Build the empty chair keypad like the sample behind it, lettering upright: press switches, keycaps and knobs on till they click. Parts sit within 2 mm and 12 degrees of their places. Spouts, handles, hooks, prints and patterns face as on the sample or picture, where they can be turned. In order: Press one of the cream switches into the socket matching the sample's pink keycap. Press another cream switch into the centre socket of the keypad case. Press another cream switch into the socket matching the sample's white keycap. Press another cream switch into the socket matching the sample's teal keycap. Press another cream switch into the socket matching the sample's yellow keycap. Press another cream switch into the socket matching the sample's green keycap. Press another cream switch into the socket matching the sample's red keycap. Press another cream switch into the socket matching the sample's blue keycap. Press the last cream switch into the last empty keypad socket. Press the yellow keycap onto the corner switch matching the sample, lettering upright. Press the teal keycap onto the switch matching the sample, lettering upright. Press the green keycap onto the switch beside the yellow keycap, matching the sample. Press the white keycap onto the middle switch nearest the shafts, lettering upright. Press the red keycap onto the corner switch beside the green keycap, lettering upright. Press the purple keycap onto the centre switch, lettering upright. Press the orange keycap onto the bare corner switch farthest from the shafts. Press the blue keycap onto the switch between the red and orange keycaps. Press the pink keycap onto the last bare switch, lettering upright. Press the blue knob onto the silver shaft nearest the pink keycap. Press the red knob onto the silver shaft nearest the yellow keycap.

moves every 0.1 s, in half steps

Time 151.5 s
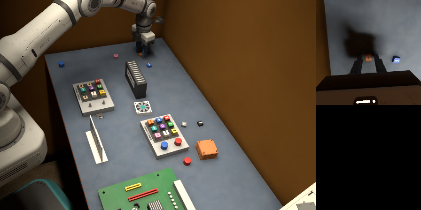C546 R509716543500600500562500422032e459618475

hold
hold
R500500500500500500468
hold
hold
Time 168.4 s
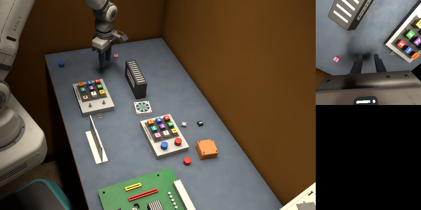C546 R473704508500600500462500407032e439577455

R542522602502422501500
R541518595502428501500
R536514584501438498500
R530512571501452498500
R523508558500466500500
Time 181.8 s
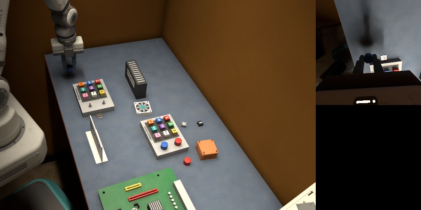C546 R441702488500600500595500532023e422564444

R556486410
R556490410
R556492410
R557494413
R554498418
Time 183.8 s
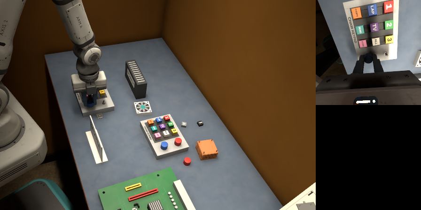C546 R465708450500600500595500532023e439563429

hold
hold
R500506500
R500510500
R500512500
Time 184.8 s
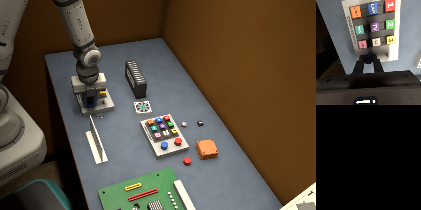C546 R465710450500600500595500532023e441564430

hold
R500508500
R500500500
R500498500
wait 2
R500498500500500500510
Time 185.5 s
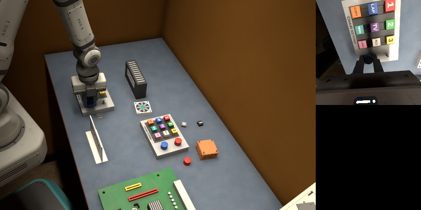C546 R465710450500600500595500532023e441564430

R500498500500500500508
hold
hold
hold
hold
R500492500
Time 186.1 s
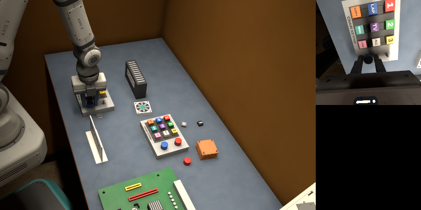C546 R465710450500600500595500532031e440564430

R500480500
R504466498
R511454493
R527446486500502500508
R548444475
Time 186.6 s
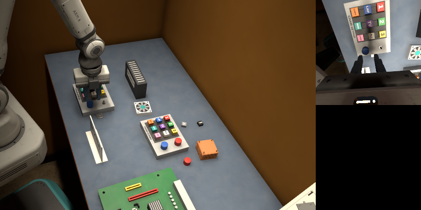C546 R469698448500600500595500531031e433559422

R568448464
R583456454
R591466449499502502500
R595474450
R598482449498502499500
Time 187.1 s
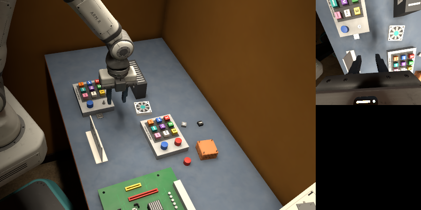C546 R492688436499600500595501530039e436558413

R596488448
R596494448498502499500
R599500447
R599506447501502498500
R596510448501502498500
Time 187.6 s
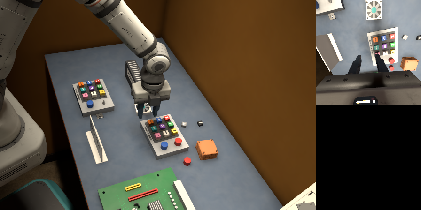C546 R519688421500600501596500529039e451564409

R596514448
R596522448498502499500
R592532450
R589540453
R578550458500502500500
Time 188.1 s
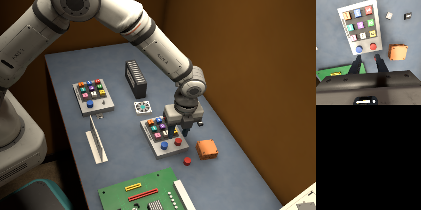C546 R544696408499600500596500528039e470577404

R563558465
R541560478499502497500
R522554490499502497500
R509538496
hold
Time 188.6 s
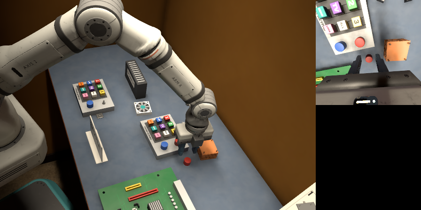C546 R552709403500600500597500526039e481589401

R500502500
hold
R500500500
R502504492
R507510476
R507520472
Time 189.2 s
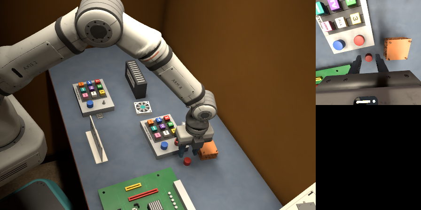C546 R553710401500600500597500526039e482591400

R505530484
R500530496
R500522500
R500510500
hold
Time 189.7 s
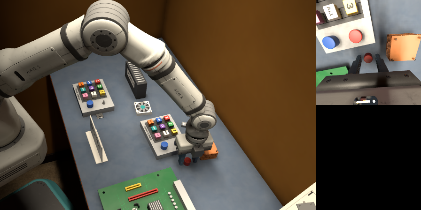C546 R553716399500600500597500526039e485594399

hold
R500500500500500500461
hold
hold
hold
hold
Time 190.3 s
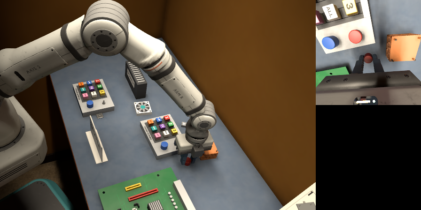C546 R553716399500600500597500526023e485594399

hold
hold
hold
R500486500
R498470499
R496456502
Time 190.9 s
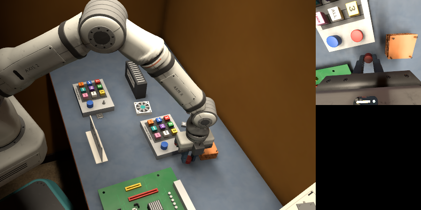C546 R553712399500600500597500526022e484593399

R491446507
R475438518
R459432529
R443438541
R433450551
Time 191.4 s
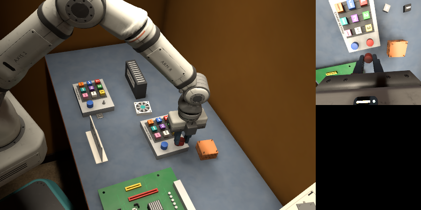C546 R543696407501600500597499526022e473580402

R424462557
R420470560
R419480559
R417488560
R419494561
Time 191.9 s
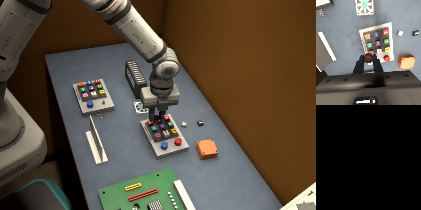C546 R521690423500600500597500526022e457568409

R419496561
R418500560
R417504560
R417510560
R417514560
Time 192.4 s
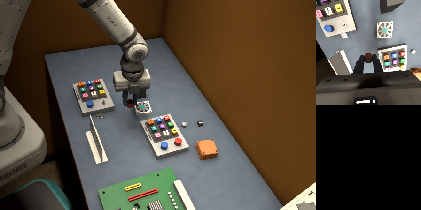C546 R499691439500600500597500526022e445562415

R417516560
R420520560
R429524553
R438528545
R454532533
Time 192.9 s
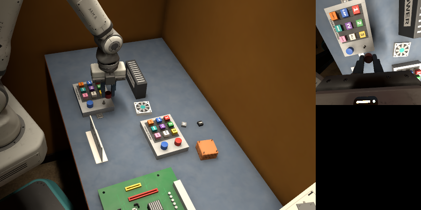C546 R480698453500600500597500526022e438561423

R470534524
R484530511
R493524503
hold
R500504500
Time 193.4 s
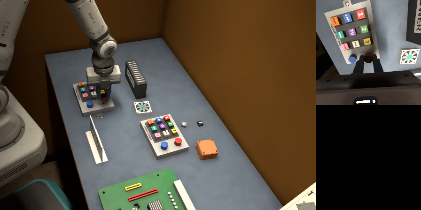C546 R477704456500600500597500526022e441564428

hold
hold
R503506499
R503512499
R503518499
R500520500
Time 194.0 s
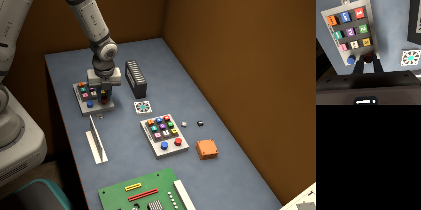C546 R477707455500600500597500526022e443565430

R500514500
hold
hold
hold
R500506500
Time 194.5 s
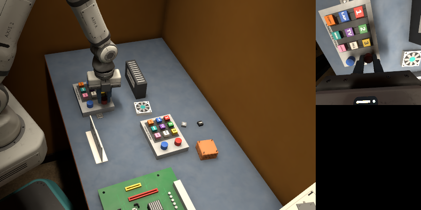C546 R477708455500600500597500526022e445566430

R500510500
R500514500
R500516500
R500520500
R500526500
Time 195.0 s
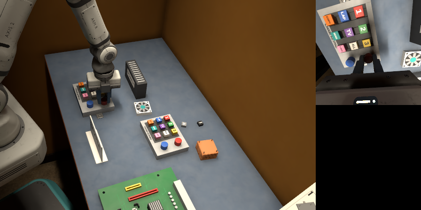C546 R477709455500600500597500526022e446567431

hold
hold
hold
R500510500
R500498500
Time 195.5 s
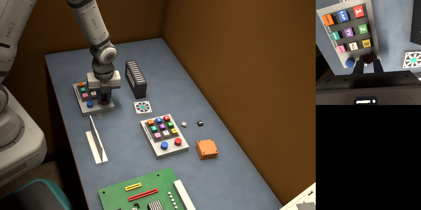C546 R477710455500600500597500526022e446567431

R500496500
hold
hold
R500496500500500500510
R500496500500500500509
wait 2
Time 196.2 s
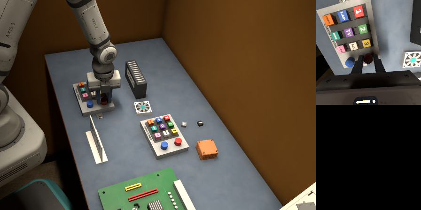C546 R477709455500600500597499526031e445567431

hold
hold
R500494500
R500480500
R500468500
R496460502
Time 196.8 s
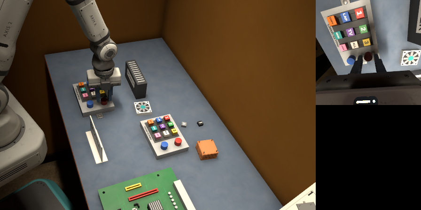C546 R477705455500600500597500526031e443565429

R491450511500500500540
R483442520500500500540
R474440531500500500540
R467442543499500502536
R464448548
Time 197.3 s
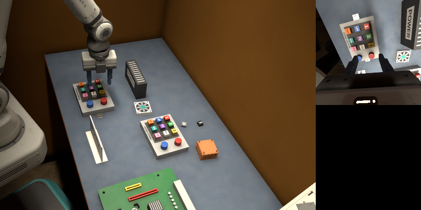C546 R472690462500600500597500526062e430559424

R464460548500500500500
R465474542
R471484536
R483492525
R493498512
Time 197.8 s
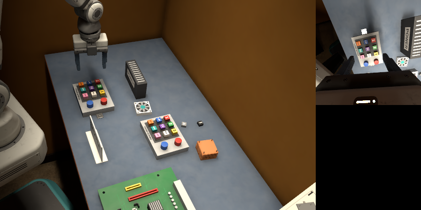C546 R464684473500600500597500526080e423557424

hold
hold
hold
hold
hold
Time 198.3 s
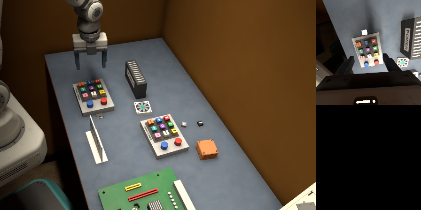C546 R463684473500600500597500526080e424557424

hold
hold
hold
hold
hold
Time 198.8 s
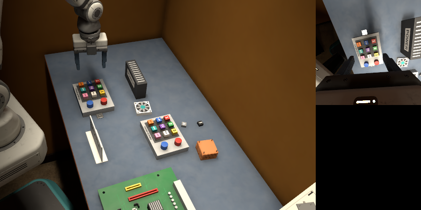C546 R463684473500600500597500526080e424557424

done
